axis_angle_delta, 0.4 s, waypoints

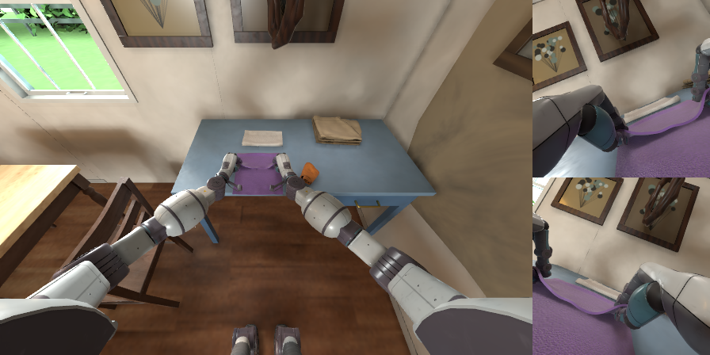R 804 -54 836, 68 25 -69, 71 1 70, 0, tips 21 46 153, 30 64 155, 6 63 155. L 804 151 840, 69 -23 -69, -71 -1 -71, 0, tips 18 -44 154, 29 -61 154, 6 -61 154. Base. Head 0 50. Camera 104 0 1544, 64 0 -77, 0 -100 0

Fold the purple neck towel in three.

right position: -0.4 0.1 0.0; thumb: 0.2 1.9 -0.6; index: -0.1 -1.5 -0.6; middle: 0.0 -0.7 -0.4
left position: -0.4 0.0 0.0; rotation: 0.02 0.04 -1.00 0.5; thumb: 0.4 -2.3 -0.7; index: 0.0 1.1 -0.5; middle: 0.0 0.6 -0.3
base: 0.0 0.0 0.0
head: 0.1 0.0
